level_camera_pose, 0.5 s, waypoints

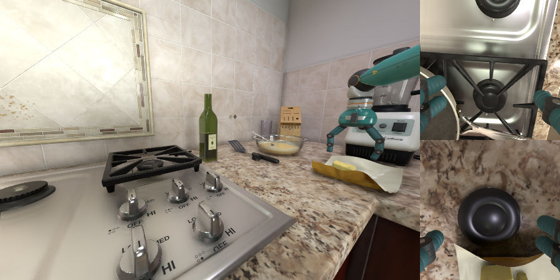R 496 128 478, 0 100 0, 59 0 -81, 96, tips 0 -57 146, 12 56 146, -12 56 146. L -453 -34 15, 0 100 0, 55 0 -84, 90, tips 0 54 146, 12 -53 147, -12 -53 147. Base. Head -33 10. Camera 188, 0 18 98, 100 0 0
R624532370500600500559500419096t500500500i500500500m500500500 L387492254500600500555500416090t500500500i500500500m500500500 B500500500 E500500

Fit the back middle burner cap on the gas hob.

R624543369500600500559500419096i500500501m500500501 L387492254500600500555500416091t500501500
